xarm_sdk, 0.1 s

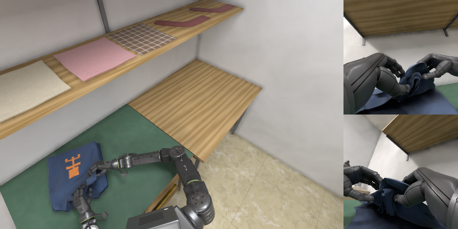R 557 80 884, 4 92 -39, 46 33 82, 5, tips 12 31 104, 18 49 106, 4 47 106, -11 43 103, -23 43 92. L 516 122 879, 81 -47 -34, -50 -27 -82, 27, tips 13 -20 104, 18 -59 105, 3 -59 105, -10 -59 102, -23 -61 92. Base. Camera 45 -16 1766, 49 -44 -75, -65 -76 2
right.set_servo_cartesian([556.6, 79.9, 884.4, 115.5, -24.2, 166.2])
right.set_gripper_position(52)
right.move_thumb(12.3, 30.6, 104.0)
right.move_index(17.6, 48.9, 105.9)
right.move_middle(3.7, 47.5, 105.6)
right.move_ring(-10.8, 43.3, 102.7)
right.move_little(-22.8, 42.7, 91.9)
left.set_servo_cartesian([516.5, 122.2, 879.0, -112.3, -27.3, -109.6])
left.set_gripper_position(285)
left.move_thumb(12.7, -19.5, 104.4)
left.move_index(17.8, -59.0, 105.2)
left.move_middle(3.3, -59.3, 105.2)
left.move_ring(-10.4, -59.5, 102.1)
left.move_little(-23.4, -61.2, 91.9)
base.move(0.0, 0.0, 0.0)

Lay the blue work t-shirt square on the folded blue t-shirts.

right.set_servo_cartesian([556.5, 80.0, 884.5, 115.5, -24.2, 166.3])
right.set_gripper_position(0)
right.move_thumb(14.0, 44.8, 98.9)
right.move_index(17.0, 39.2, 102.5)
right.move_middle(3.9, 43.1, 103.4)
right.move_ring(-10.3, 41.8, 101.7)
right.move_little(-22.7, 42.7, 91.9)
left.set_servo_cartesian([522.1, 126.3, 876.9, -111.1, -36.6, -109.8])
left.set_gripper_position(272)
left.move_thumb(13.0, -20.0, 104.8)
left.move_index(17.8, -59.7, 105.5)
left.move_middle(3.3, -58.3, 105.2)
left.move_ring(-10.4, -58.0, 102.1)
left.move_little(-23.4, -59.7, 91.9)
